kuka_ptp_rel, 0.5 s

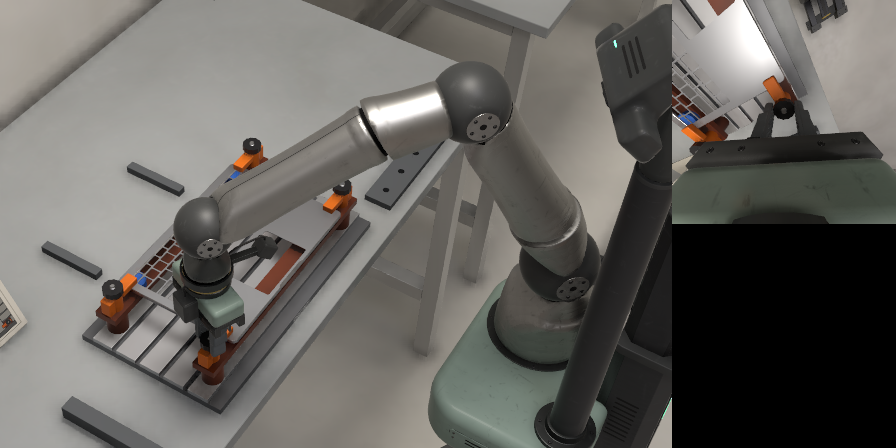R joints -45 24 2 96 -1 60 160, 399 374 99, 0 0 -100, -92 39 0, 29. Torso joints 447. Base. Camera -190 1128 1349, 32 -60 -73, -85 -52 5

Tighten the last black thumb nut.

PTP_REL {A1 -0.54, A2 -0.09, A3 -0.72, A4 0.00, A5 0.33, A6 0.08, A7 3.58}
GRIP(45.9)
